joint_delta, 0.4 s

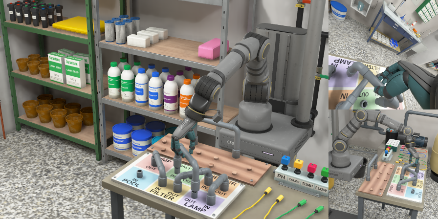R joints -19 28 -23 80 -7 52 42, 578 -12 993, -14 11 -98, 78 -60 -17, 14, tips 13 24 104, 19 50 105, 4 51 105. Torso joints 513. Base. Camera 1722 659 1752, -76 -50 -42, -55 84 0

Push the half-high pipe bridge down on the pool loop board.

R501507499499499502503486t502517495i499489496m499495498
